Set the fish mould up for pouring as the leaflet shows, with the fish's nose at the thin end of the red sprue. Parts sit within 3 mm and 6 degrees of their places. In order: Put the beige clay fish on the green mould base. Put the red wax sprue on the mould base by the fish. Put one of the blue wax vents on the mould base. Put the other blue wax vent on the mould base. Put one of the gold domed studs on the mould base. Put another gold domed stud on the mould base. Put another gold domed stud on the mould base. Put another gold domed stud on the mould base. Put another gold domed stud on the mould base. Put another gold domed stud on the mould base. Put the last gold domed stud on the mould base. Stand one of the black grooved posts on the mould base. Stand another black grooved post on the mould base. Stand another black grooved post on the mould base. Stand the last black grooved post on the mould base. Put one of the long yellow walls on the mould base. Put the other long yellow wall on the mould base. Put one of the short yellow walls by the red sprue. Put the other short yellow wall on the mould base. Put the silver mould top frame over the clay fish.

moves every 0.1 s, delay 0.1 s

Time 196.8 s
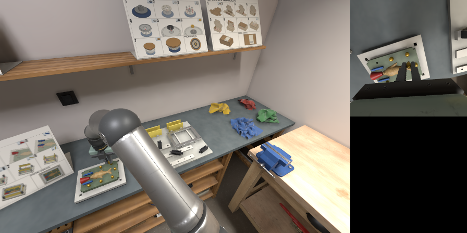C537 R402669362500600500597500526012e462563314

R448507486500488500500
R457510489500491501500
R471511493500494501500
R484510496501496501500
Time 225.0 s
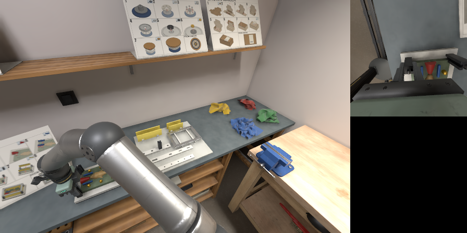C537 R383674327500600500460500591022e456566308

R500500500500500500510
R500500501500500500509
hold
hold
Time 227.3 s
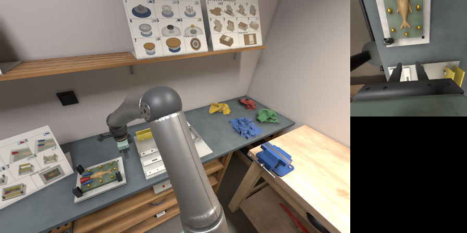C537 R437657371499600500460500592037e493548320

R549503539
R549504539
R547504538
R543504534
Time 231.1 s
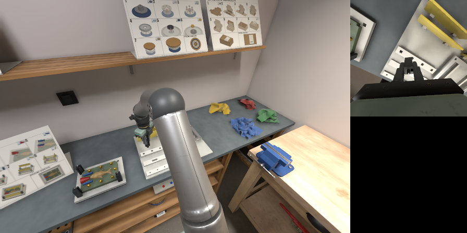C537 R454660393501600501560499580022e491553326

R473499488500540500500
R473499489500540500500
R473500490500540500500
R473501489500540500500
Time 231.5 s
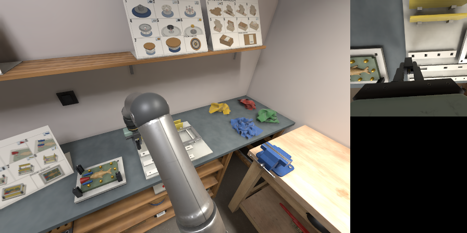C537 R442659388501600500595499531022e481554321

R473500489500540501500
R473501489500540501500
R473502489500541500500
R472502489500541500500
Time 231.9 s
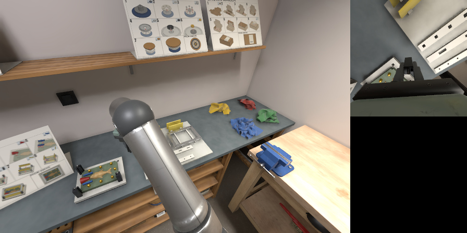C537 R429660383501600499595499469022e471557316

R472502489500540500500
R473503490500539500500
R474505490500537500500
R479510491500531501500
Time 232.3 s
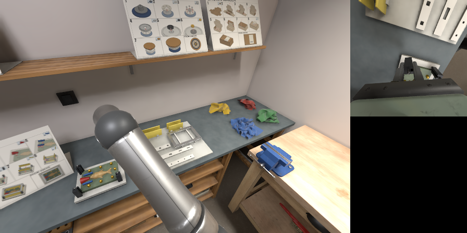C537 R417661378500600499561499421022e462562312

R485514494500523501500
R492514497500513500500
R496513498500505500500
R499507500
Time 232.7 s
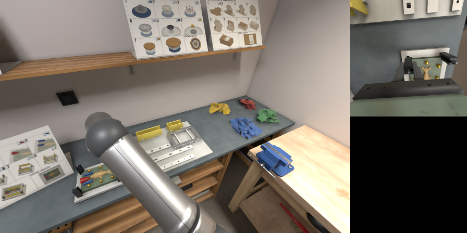C537 R413667376500600499542499409022e458565311

R500502501500501500500
hold
R500500500
hold
R501503500
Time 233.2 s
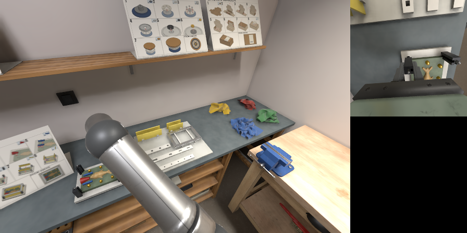C537 R413668377500600499540499409022e457566311

R500506500
R500508500
R500508500
R500508500
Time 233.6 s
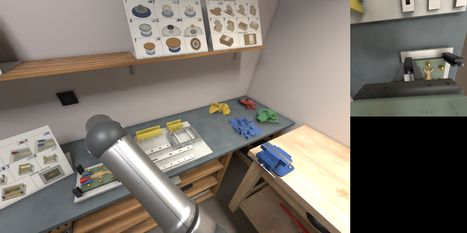C537 R413670377499600499541499409022e457568312

R500512500
R500514500
R500516500
hold
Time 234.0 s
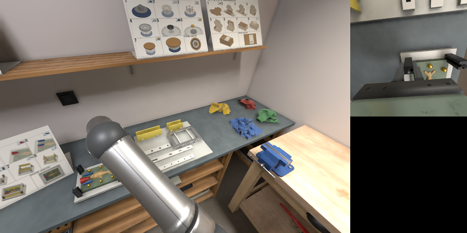C537 R413674377499600499541499409022e457569312

hold
R500501500500500500510
R500500499500500500509
hold
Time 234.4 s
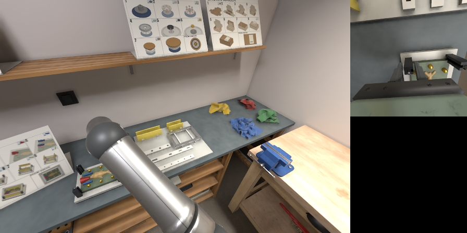C537 R413674377499600499541500409031e456569312

hold
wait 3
R500494500
R500488501
R501480503
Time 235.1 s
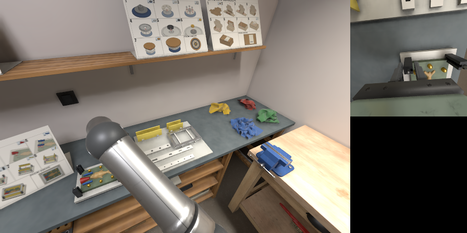C537 R413673376499600499541499409031e456569312

R504475506500500500492
R512475514
R520481523e508496507
R528489534e509502515
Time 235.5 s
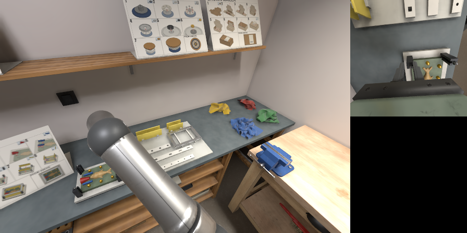C537 R415663380499600499541500409023e460565312

R534497541e513507525
R538501546500499500500
R538503547
R538505547
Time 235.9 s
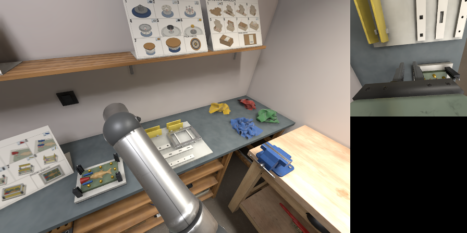C537 R430661397499600499541499409023e465568322

R539508547501500499500
R536509544
R532509539
R525507530
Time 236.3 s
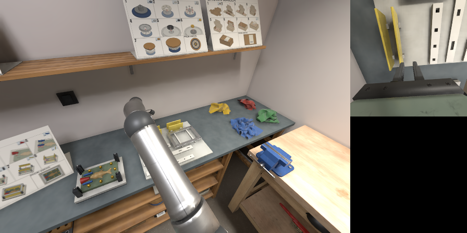C537 R446664418500600500541500409023e472577336

R517505520
R508503510
hold
hold
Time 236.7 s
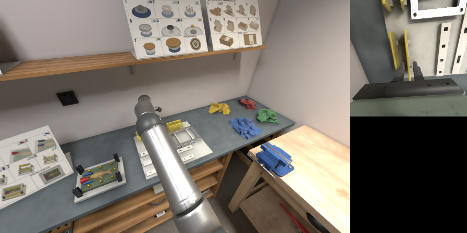C537 R455666427500600500541500409023e477584343

hold
R500506500
R499513500
R499519500500500501500
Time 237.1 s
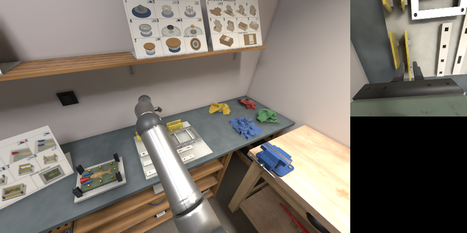C537 R455667427500600500541500409023e477584343

R500521500
R500516501
R499510500
hold
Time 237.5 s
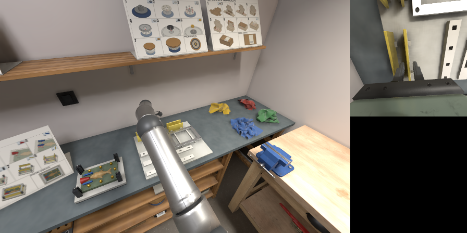C537 R454676427499600500541500409023e477588345

hold
R500500500
R500500500500500500478
hold
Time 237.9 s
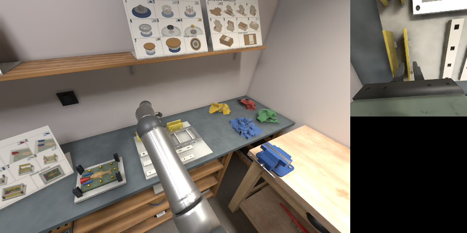C537 R454676427499600500541500409017e477588345

hold
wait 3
R500496500
R500491500
R500484500
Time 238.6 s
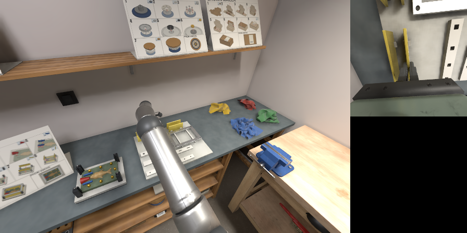C537 R454675427499600500541500409005e477587344

R499478498
R493475493
R486476487
R476480477
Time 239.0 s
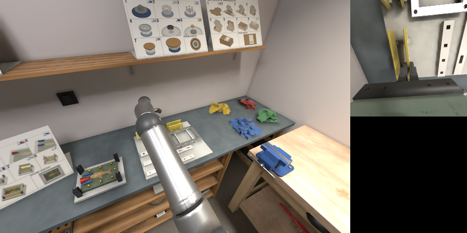C537 R452666425499600500542500409005e476581341

R467483468
R460484462
R456485458
R454487456
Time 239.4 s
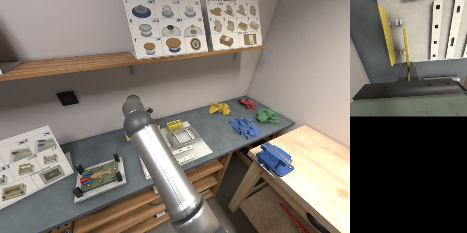C537 R439659413499600500541500409005e470574332

R454488456
R454490456
R453492455
R454494456
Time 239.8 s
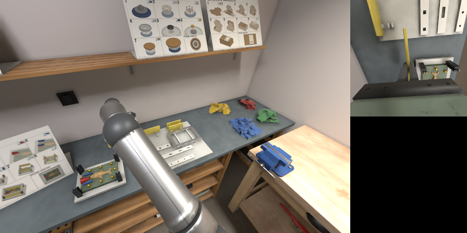C537 R419654393499600500541500409005e462568319

R454495456
R458498460
R464502466
R475504476
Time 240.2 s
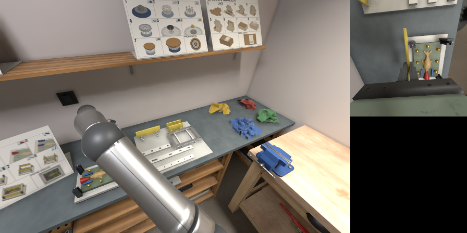C537 R397652372500600500541500409005e454568306

R485504485
R493503494
hold
R500500500
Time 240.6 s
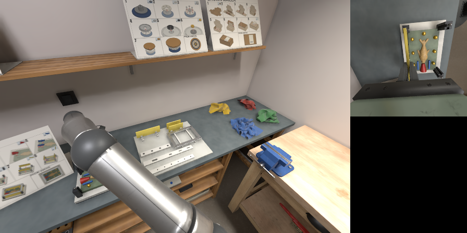C537 R391653367500600500541500409005e452569305

hold
R500500500
R500503500
R501505500500501501500
R501509500e497503497
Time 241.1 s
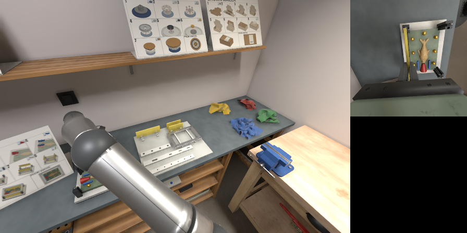C537 R391654367499600500541500409005e452569305

R501511500e496505498
R499511499
R500508501
R500506500
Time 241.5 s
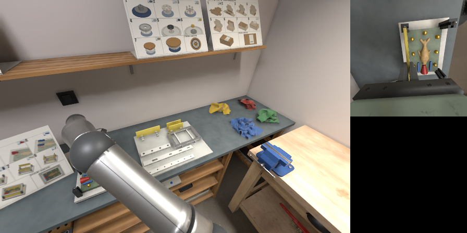C537 R391659367499600500541500409005e450571304

R500504500
hold
R500501500
hold
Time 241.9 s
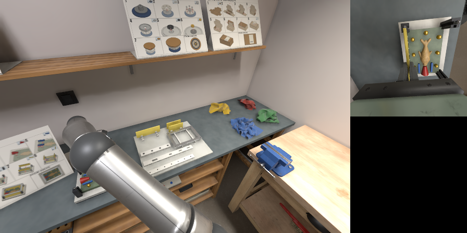C537 R391660367498600500541501409005e450571304

hold
R500505500
R500511500
R500518500
